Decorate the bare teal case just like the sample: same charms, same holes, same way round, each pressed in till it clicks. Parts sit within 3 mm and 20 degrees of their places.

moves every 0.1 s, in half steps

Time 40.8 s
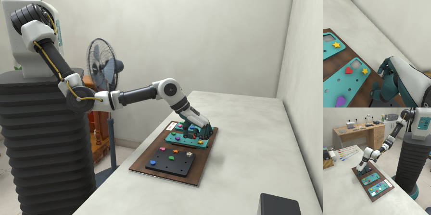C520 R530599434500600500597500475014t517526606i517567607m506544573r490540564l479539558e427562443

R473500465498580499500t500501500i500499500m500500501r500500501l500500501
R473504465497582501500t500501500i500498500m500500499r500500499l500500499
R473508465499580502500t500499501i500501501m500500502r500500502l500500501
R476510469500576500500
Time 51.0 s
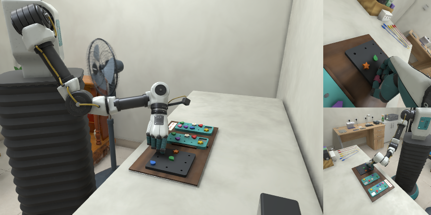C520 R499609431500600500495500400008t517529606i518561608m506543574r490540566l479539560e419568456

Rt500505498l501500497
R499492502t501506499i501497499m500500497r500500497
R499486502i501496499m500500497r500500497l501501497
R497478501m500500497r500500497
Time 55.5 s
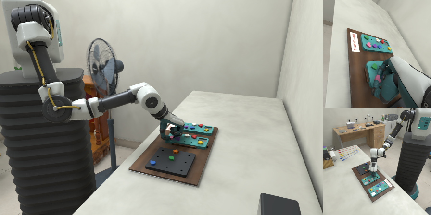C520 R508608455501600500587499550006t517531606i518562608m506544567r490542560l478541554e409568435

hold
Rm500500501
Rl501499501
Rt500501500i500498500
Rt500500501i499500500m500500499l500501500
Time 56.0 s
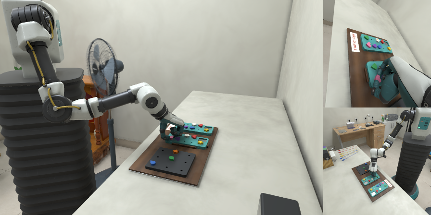C520 R508608455501600500587499550006t517531606i518562608m506544568r490542560l479540555e409568435

Rt500498500i500502500m500500499l500501499
Rt500496500i500504499
Rt500496500i500503500
Rt500498500i500503500
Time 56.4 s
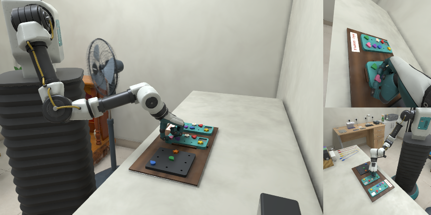C520 R508608455501600500587499550012t517528607i518565608m506544567r490542560l478541554e409568435

Rm500500504r500500502l500499502
Rm500500505r500499504l500499504
R499494502i499500500m500500506r500499505l500499504
R499490502r500499503l501499503
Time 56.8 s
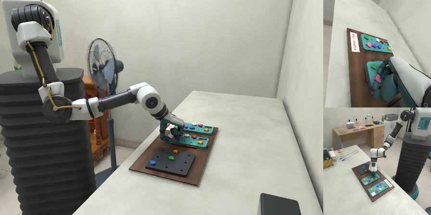C520 R508608455501600500587499550013t517527607i518567608m506544572r490541563l478540557e409568435

R499482502r500500502l501499502
R497476501m500500501
R495472497499496502500t500498500i500502500r500500501l500500501
R491470484499490502500
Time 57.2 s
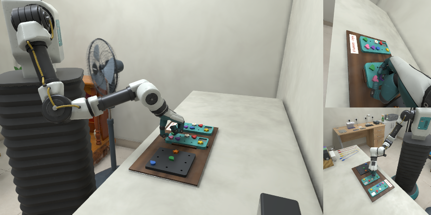C520 R508604454500600500586500550013t517527606i517567608m506544574r490541565l479539559e409567433

R485470463500480500500
R474476436500468500500
R465482413500458500500t500502499i500498499
R462488403500452500500t500503499i500497499m500500498r500500498l500500498
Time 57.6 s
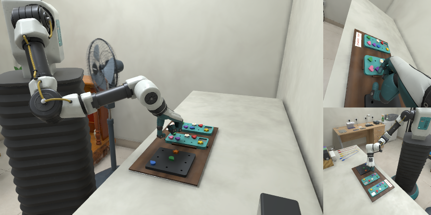C520 R503600442500600500575500567015t517526606i517568608m506544574r490540566l479539559e408557416

R460494400502448501500t500501500i500499500m500500501r499500500l501500500
R460500400502448501500t500502500i500498500m500500498r500500498l500500499
R462504403500450500500m500500501r500500501l500500501
R464510407500452500500t500501500m500500499
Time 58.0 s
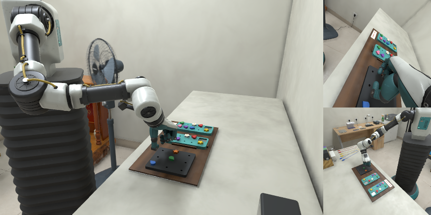C520 R496600422500600500547500589011t517528606i517566607m506544573r490540565l479539559e408541400

R471510426500460500500t500499500i500500501m500500502
R478508451499472502500t501500500m500500501r500500501
R487506474499484502500
R492508490i500500499
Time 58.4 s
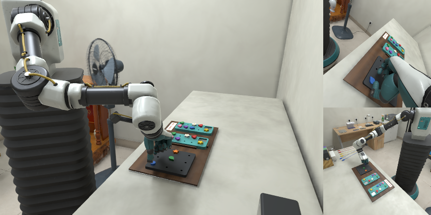C520 R491602410500600500527500596011t518529606i517566608m506544574r490540566l478539559e411539400

R497506501
hold
R499498502
R499498502
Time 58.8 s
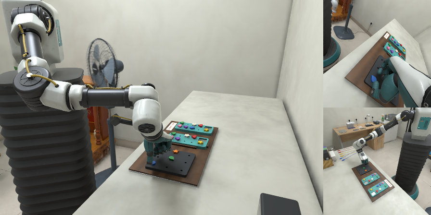C520 R491604409500600500526500597011t518529606i517566607m506544574r490540566l478539559e412540401

hold
hold
R499506502
R497516501499500497500
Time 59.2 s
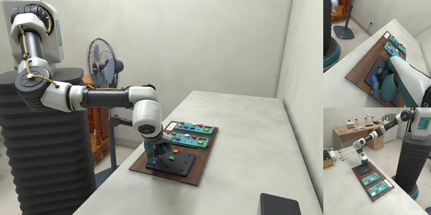C520 R491605409500600500526500597011t518529606i517566607m506544574r490540566l478539559e412540401

R497520501
R499514502
R499508502
R499504502t500504500i501496500
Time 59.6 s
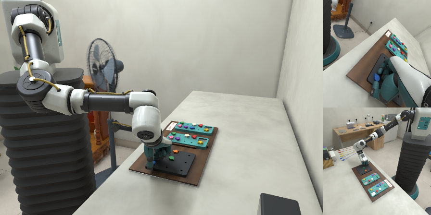C520 R491608409501600500526500597011t518529606i517566607m506544574r490540566l478539559e412542403

hold
R498498503i501496500
Rt500502500i500496500
Rt500497500i499500500
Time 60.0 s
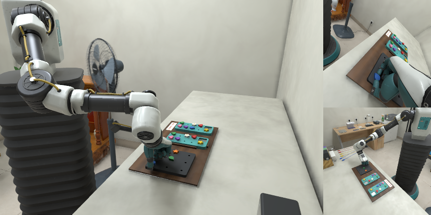C520 R491609409501600500526500597006t518532606i518562607m506544574r490540566l478539559e412542403

Rt500500499i500499499m500500499r500500499
Rt500503498i500497498m500500497r500500497l501500497
Ri501496498
Rm500500497r500500497
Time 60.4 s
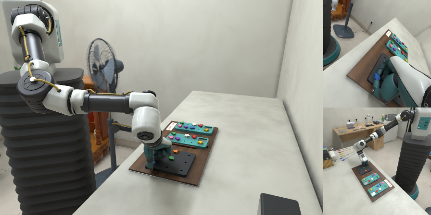C520 R491609409501600500526500597005t518532605i518561607m506544571r490540563l479539557e412542403

R499490502t500503499i500496499m500500497r500500497l501501497
R499486502m500500497r500500497
R499478502m500500497r500500497
R498474503500502500500i501495499m500500497r500500497l500500498
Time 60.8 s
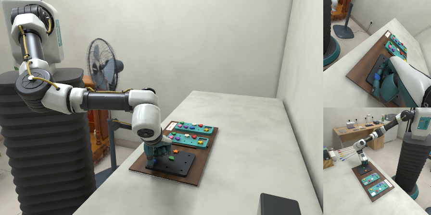C520 R491606409501600500526500597005t518533606i518561607m507544568r490540560l479540554e412541402

R503466507500510500500
R506464512500520500500t500503499i501495498m500500497r500501497l500500498
R514472522500540500500
R519482532500560500500
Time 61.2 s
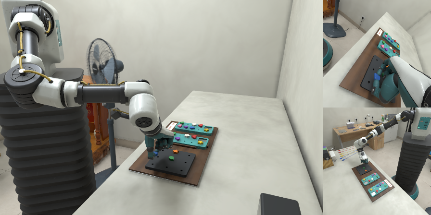C520 R493601412500600499545501589005t518533606i518561608m507544565r491541557l479540552e408537397

R523488540500570500500m500501498r499501499l500501499
R527488543500572500500
R527490543501572498500
R527492543501572498500r500501499l500501499
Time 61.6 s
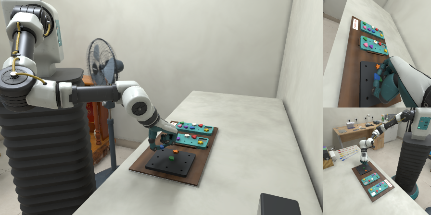C520 R499599420500600499582501557005t518533606i518561608m507545563r490542557l478541551e402538396

R527494543501574498500
R530494545500578500500
R531494543500580500500
R531496543500580500500
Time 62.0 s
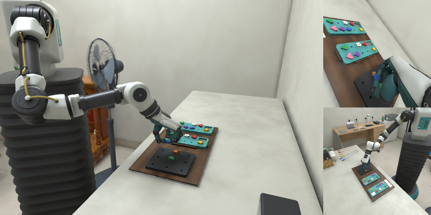C520 R505598428500600500600500507005t518533606i518561608m507545563r490542556l478542551e401556410

R531500543500582500500
R528502544499582502500
R530502545499582502500
R529504547499580502500
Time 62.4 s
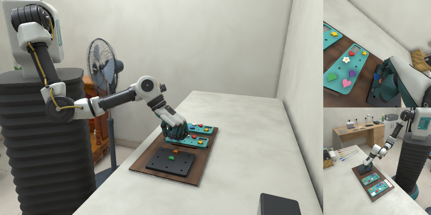C520 R511599436501600501588500452005t518533606i518561608m507545563r490542556l478542551e409569439

R529506547499580502500
R527506545498580503500
R528506544499578502500
R525506541499572502500
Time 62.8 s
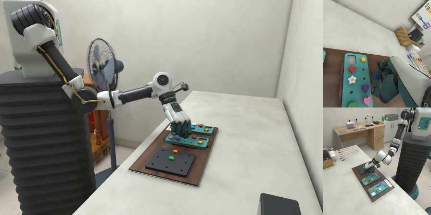C520 R517601445500600500550500414005t518533606i518561608m507545563r490542556l478542551e423567462

R521504534499560502500
R513502524500542500500
R506502512500522500500
R499506504500508500500
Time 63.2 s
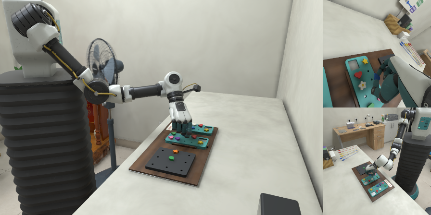C520 R520602449499600500526500404005t518533606i518561608m507545563r490542556l478542551e432560470

R497504501
R496502502
R498498503500500500500
hold
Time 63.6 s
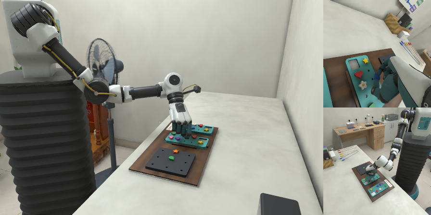C520 R520603449499600500526500403005t518533606i518561608m507545563r490542556l478542551e432560470

hold
R497498501500506500500
R496502499500510500500t501502499i501496498l500500501
R497508501m500500501r500500501
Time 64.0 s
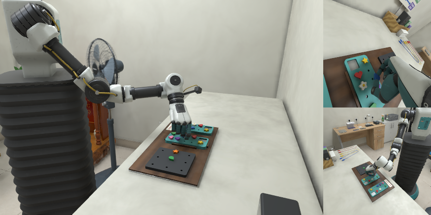C520 R519604449499600500522500402005t518532606i518561608m507545563r490542556l478542551e433560471

R497512501i500497498m500500502r500500502l501499502
R499512502t500501500
R497510501m500500502r500500502l501499502
R499508502m500499502
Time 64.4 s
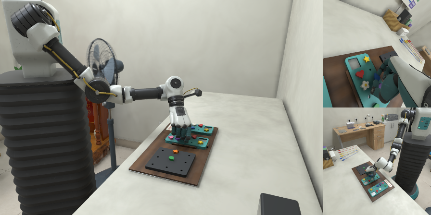C520 R519607449499600500522500402006t518532607i518561607m506545565r490542558l479541553e433559471

R497508501
Rm500500502r500499501l500500501
Ri500498500m500500501
Rm500500501
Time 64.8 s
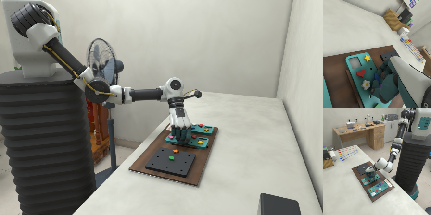C520 R519608449499600500522500402006t518532607i518561607m507544567r490541560l478541554e433559471

Rr500500501
hold
Rt500501499i500499499
Rt500501500i500500499r500500499
Rt500498500i500502500
Rt500496500i500504500
hold
Rr500500501
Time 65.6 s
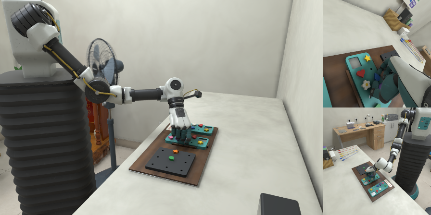C520 R519608449499600500522500402011t518528607i518564607m507544567r490541559l478541554e433560471

Rm500500503r500500502l500499502
Rt499500500m500500505r500500503l501498503
R498492503m500500505r500500503
R498488503m500500504r499500503l501499503
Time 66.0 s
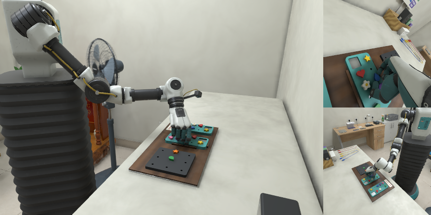C520 R519607449499600500522500402011t517528607i518565607m507544572r490541563l479539557e433560471

R499480502l500500502
R497472501i499500500r500500502
R497472501498496499500l500500501
R497480501496488499500r500500501
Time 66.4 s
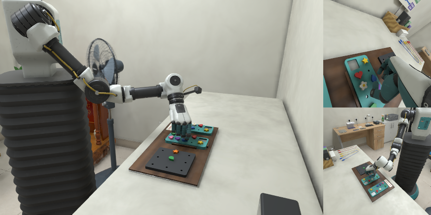C520 R519603449500600500524500403011t517528607i517565607m507544574r490541565l479539559e433560471

R498486503491474496500r500499501
R497484505485456494500
R495480504481440489500
R495478504479432488500
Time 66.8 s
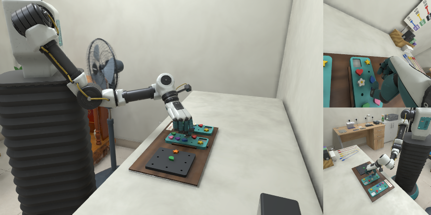C520 R519600449506599490553488416011t517528607i517565607m507544574r490540566l479539559e425565470

R494478501480430484500
R494480501482428480500
R494482498485428480500
R494484498487428476500
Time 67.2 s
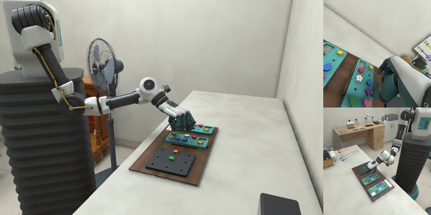C520 R520597449525596486584471454011t517528607i517565607m507544574r490540566l479539559e410573461

R494484498490428476500
R494486498494428477500
R495486497497432476500
R496490495500436476500
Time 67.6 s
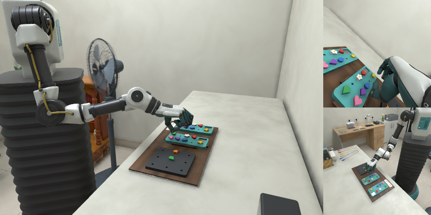C520 R519594448545589499589455499011t517528607i517565607m507544574r490540566l479539559e398573443

R496492495502446480500
R498492496505460486500
R498494499503478492500
R500498500502490497500
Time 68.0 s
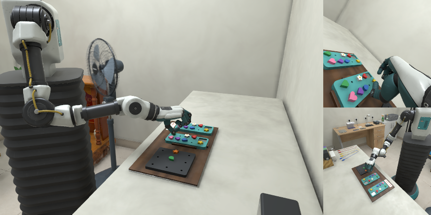C520 R519593448552585512582447520011t517528607i517565607m507544574r490540566l479539559e396569429

hold
hold
hold
R499496502
hold
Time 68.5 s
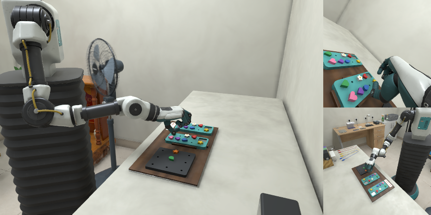C520 R519593448552585513582447520011t517528607i517565607m507544574r490540566l479539559e396568428

Rt503502501i500502501m500500501
Rt522513502i498517508m499499512r500500502l500500501
Rt541530496i500546508m497525544r499507531l500499511
Rt545547483i505563498m497576547r494546554l493519539
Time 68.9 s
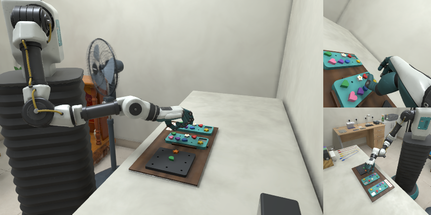C520 R519593448552585513582447520012t547545608i516595618m505550603r488540583l479537566e396568428

Rt527556471i509556485m499607515r494590539l485559540
Rt501551469i509535481m500588486r496595506l478578518
Rt488533479i506515488r495561482l486564492
Rt489515490i502499501m500506495r498521486l494527488
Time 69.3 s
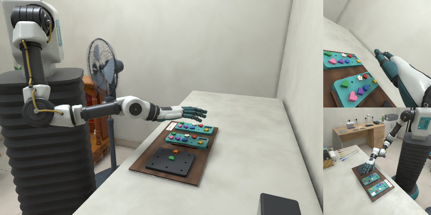C520 R519593448552585513582447520030t560602575i526642599m504652604r484638605l459614593e396568428

Rt496496504i495479517m500479514r498502498l498508493
Rt495480512i491448528m500432519r501461517l501485509
Rt486465514i492422522m501402487r505415502l510447509
Rt473455505i496431510m502417460r507408468l518425483
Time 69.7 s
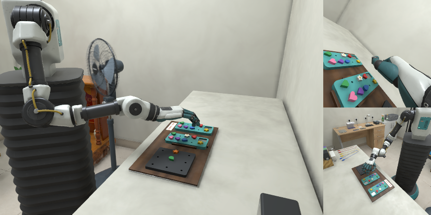C520 R519593448552585513582447520000t548579588i517580629m505566615r486578617l465583604e396568428

Rt472460495m501458456r505441449l516439463
Rt479473495i500485497r503481460l511473460
Rt488486495
Rt495496498i500498500m501499498r500499494l501500493
